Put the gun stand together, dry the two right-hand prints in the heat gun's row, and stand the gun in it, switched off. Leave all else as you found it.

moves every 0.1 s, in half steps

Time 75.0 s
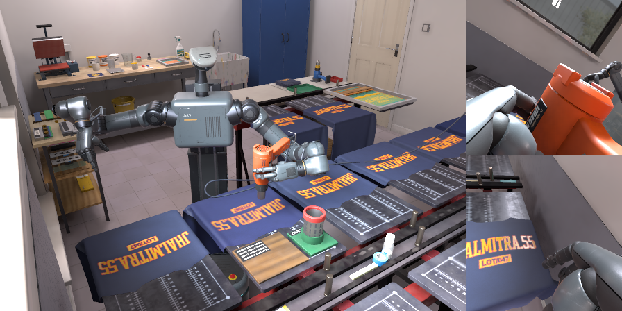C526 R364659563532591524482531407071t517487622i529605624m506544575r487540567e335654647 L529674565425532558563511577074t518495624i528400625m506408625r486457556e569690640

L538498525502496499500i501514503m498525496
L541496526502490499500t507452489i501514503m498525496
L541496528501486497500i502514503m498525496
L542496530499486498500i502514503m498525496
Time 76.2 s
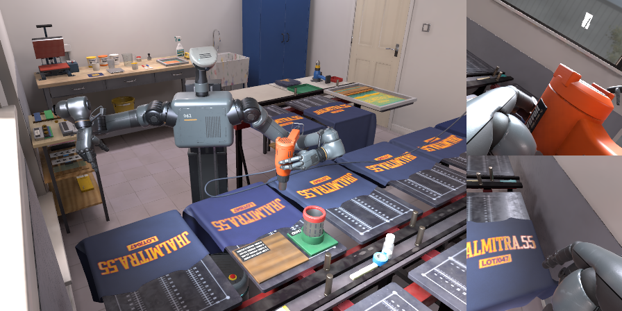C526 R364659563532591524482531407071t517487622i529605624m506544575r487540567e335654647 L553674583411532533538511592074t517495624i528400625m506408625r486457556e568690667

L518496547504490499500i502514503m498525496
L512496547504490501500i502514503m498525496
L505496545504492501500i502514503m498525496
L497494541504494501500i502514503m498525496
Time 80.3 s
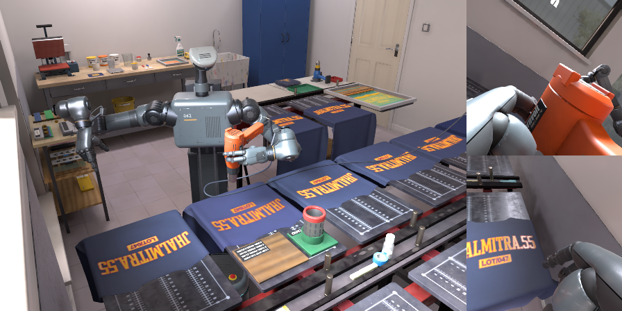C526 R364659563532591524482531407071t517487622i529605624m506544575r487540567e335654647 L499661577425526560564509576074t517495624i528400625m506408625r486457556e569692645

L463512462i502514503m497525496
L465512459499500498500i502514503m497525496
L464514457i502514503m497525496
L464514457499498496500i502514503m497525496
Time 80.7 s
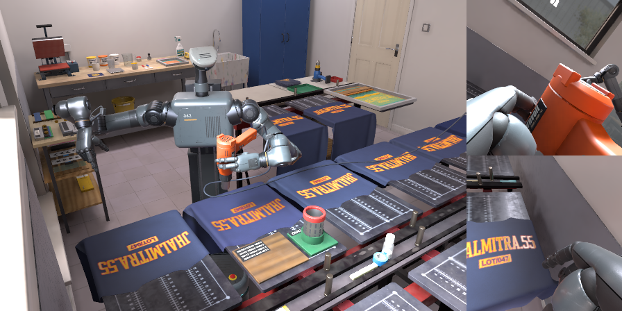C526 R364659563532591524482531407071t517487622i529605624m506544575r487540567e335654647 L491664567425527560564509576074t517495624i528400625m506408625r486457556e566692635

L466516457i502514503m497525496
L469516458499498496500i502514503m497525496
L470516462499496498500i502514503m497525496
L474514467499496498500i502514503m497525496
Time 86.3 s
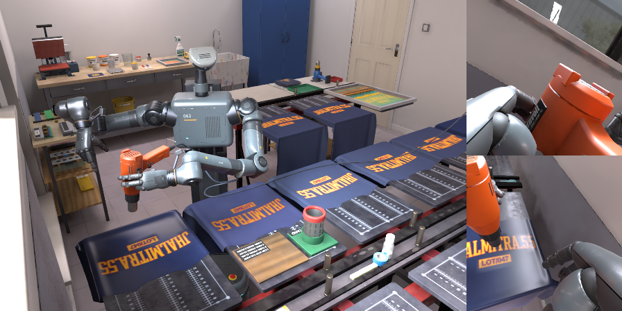C526 R364659563533591524482531407071t517487622i529605624m506544575r487540567e335655647 L406661530416528547554522581074t517495624i528400625m506408625r486457556e522682587

Li502514503m497525496
Li502514503m497525496
Li502514503m497525496
L497498499500498500500i502514503m497525496
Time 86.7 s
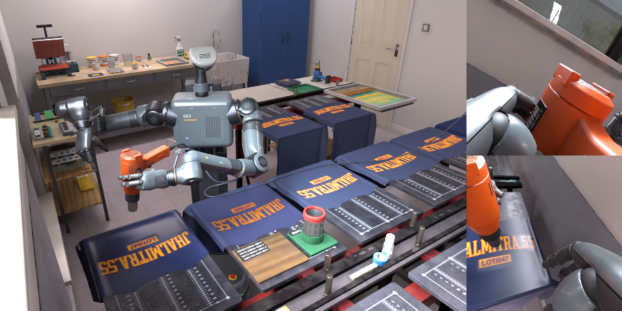C526 R364659563533591524482531407071t517487622i529605624m506544575r487540567e335655647 L406661531416528547554522581074t517495624i528400625m506408625r486457556e522682587

L486502496498496501500i502514503m497525496e494494496
L475504496496496501500i502514503m497525496e494486489
L471506495496494501500i502514503m497525496e494484487
L472508493496492501500i502514503m497525496e492486490
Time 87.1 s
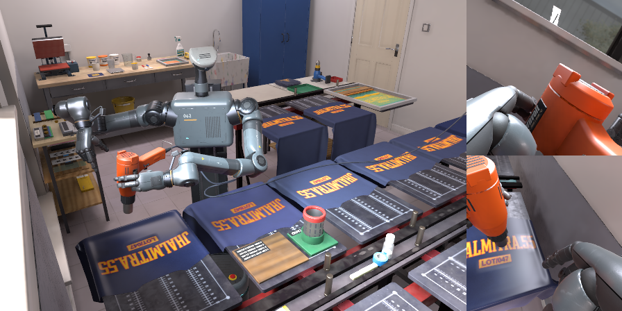C526 R364659563532591524482531407071t517487622i529605624m506544575r487540567e335655647 L401663529415528544551525582074t517495624i528400625m506408625r486457556e520680585

L470508493496492501500i502514503m497525496e492484488
L470510492494492502500i502514503m497525496e487484488
L469514490494492502500t507451489i502514503m497525496e478492493
L466514488496492501500i502514503m497525496e470498500
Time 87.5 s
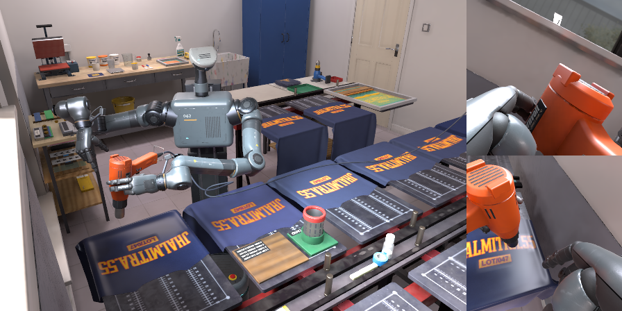C526 R364659563532591524482531407071t517487622i529605624m506544575r487540567e335655647 L394665527412528538546530584074t517495624i528400625m506408625r486457556e517677584

L466516486496492501500i502514503m497525496e466500501
L465516485495490504500i502514503m497525496e465500502
L467518484495490504500t509452489i502514503m497525496e465500504
L471516483497490503500i502514503m497525496
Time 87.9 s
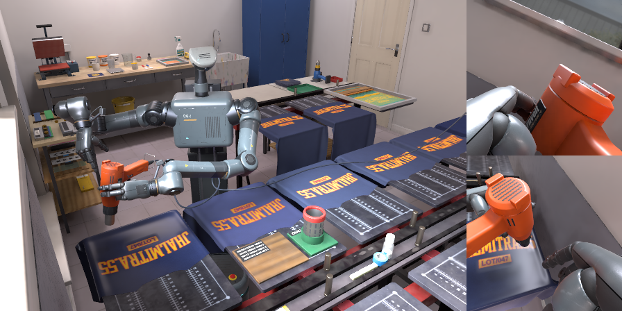C526 R364659563532591524482531407071t517487622i529605624m506544575r487540567e335654647 L386670524409527532540535585074t516495624i528400625m506408625r486457556e510678584

L474514481496490501500i502514503m497525496
L478514480496490501500i502514503m497525496
L482514479499492503500i502514503m497525496
L486512477499492503500i502514503m497525496e474490498
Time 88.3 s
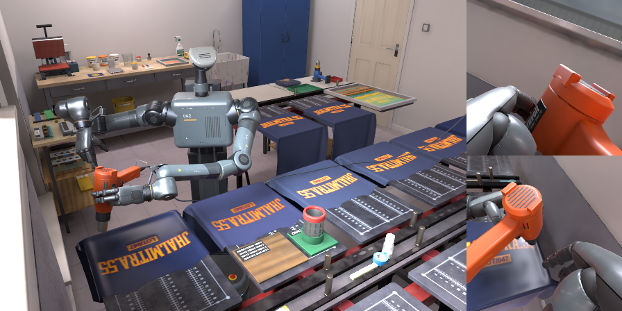C526 R364659563532591524482531407071t517487622i529605624m506544575r487540567e335654647 L381673519407526525534538586074t516495624i528400626m506408625r486457556e503677585

L491508474499490503500i502514503m497525496e478488497
L496508472501490502500i502514503m497525496e482486496
L501504472503492503500t510451489i502514503m497525496e483486495
L505504471503492501500i502514503m497525496e489482491
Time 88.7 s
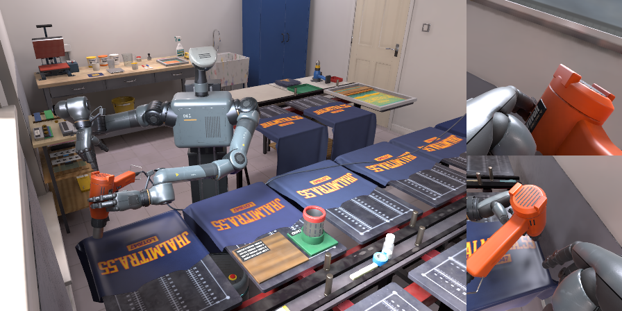C526 R364659563532591524482531407071t517487622i529605624m506544575r487540567e335654647 L379675513405524518527540587074t516495624i528400626m506408625r486457556e499675585

L509502471504492501500i502514503m497525496e496482489
L515500471504492501500i502514503m497525496e504482486
L521498474505492502500i502514503m497525496e510484486
L522498478503492503500i502514503m497525496e514484487
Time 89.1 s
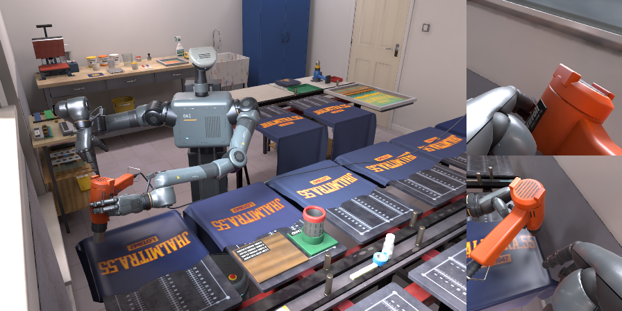C526 R364659563533591524482532407071t517487622i529605624m506544575r487540567e335654647 L382676507404523513522539590074t517495624i528400626m506408625r486457556e499673583

L523496481503492501500i502514503m497525496e519488487
L526496485504494501500i502514503m497525496e525490487
L528496488i502514503m497525496e529486486
L531496487506498500500i502514503m497525496e533482484
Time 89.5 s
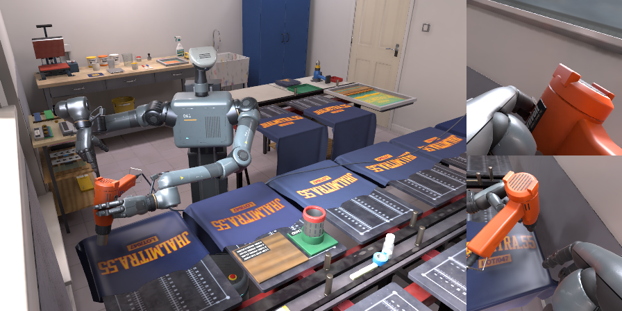C526 R364659563533591524482531407071t517487622i529605624m506544575r487540567e335655647 L387675504403522509517538591074t517495624i528400626m506408625r486457556e504671581

L532494489i502514503m497525496e533480484
L533494493506500498500i502514503m497525496e537480485
L536496494508500497500i502514503m497525496e537480485
L539496495508502497500i502514503m497525496e538480487
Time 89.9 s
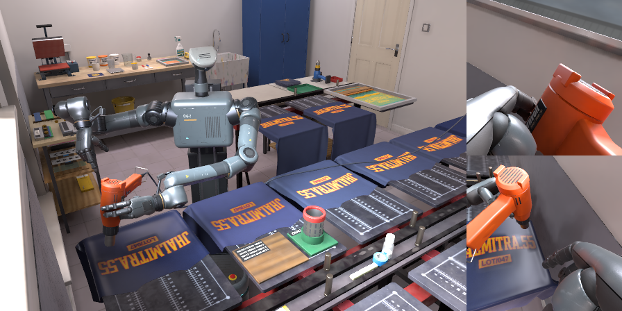C526 R364659563533591524482531407071t517487622i529605624m506544575r487540567e335654647 L393675502403522510517536592074t517495624i528400626m506408625r486457556e512669579

L539496495508502499500i502514503m497525496e537482489
L539496497508502499500i502514503m497525496e535486490
L540498499508504497500i502514503m497525496e533488493
L538496500508504497500i502514503m497525496e532488495
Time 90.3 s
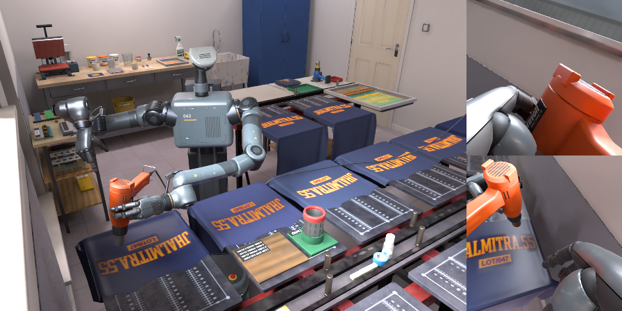C526 R364659563533591525482532407071t517487622i529605624m506544575r487540567e335654647 L401675501403523512519531593074t517495624i528400626m506408625r486457556e520667578

L537496502508504497500i502514503m497525496e533490497
L534496505508504497500i502514503m497525496e534490499
L532496508508506497500i502514503m497525496e529490498
L529496511508506497500i502514503m497525496e530490500
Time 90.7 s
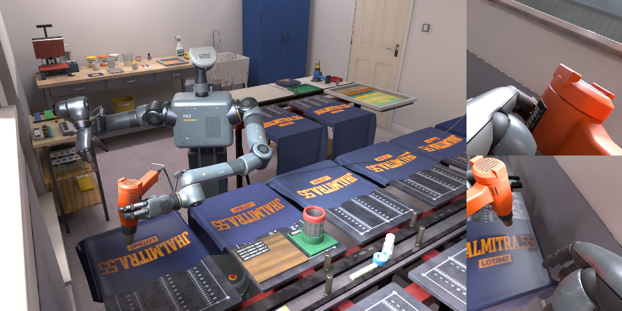C526 R364659563533591524482531407071t517487622i529605624m506544575r487540567e335655647 L410675502404524517523527593074t517495624i528400626m506408625r486457556e526666578

L527494512508506497500i502514503m497525496e528492501
L526492514508506497500i502514503m497525496e525492500
L524488513506506498500i502514503m497525496e523490500
L522486516506508498500i502514503m497525496e523488500
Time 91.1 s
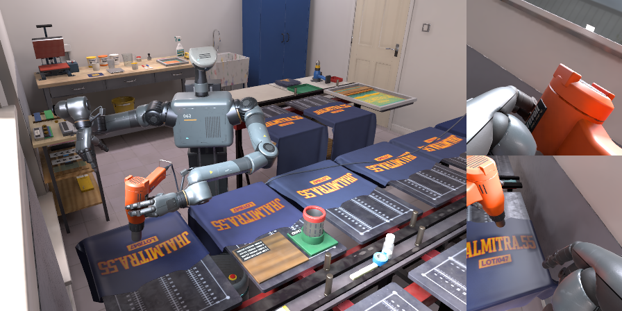C526 R364659563533591524482532407071t517487622i529605624m506544575r487540567e335654647 L414674505405525521527524593074t517495624i528400626m506408625r486457556e532665579

L520486516506508498500i502514503m497525496e521488499
L520484516506508498500i502514503m497525496e522488501
L520482516506508498500i502514503m497525496e522488501
L522480516508508497500i502514503m497525496e522488501
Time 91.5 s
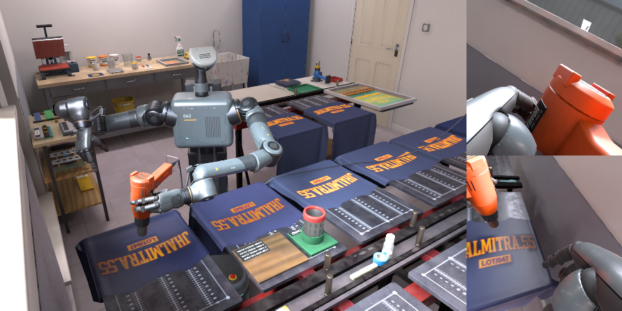C526 R364659563533591525482532407071t517487622i529605624m506544575r487540567e335655647 L419671508407526527533521592074t517495624i528400626m506408625r486457556e537663579

L522480516508508497500i502514503m497525496e520488502
L522482516506508498500i502514503m497525496e520488504
L524484515506508498500i502514503m497525496e520490504
L526486514508508497500i502514503m497525496e520490504
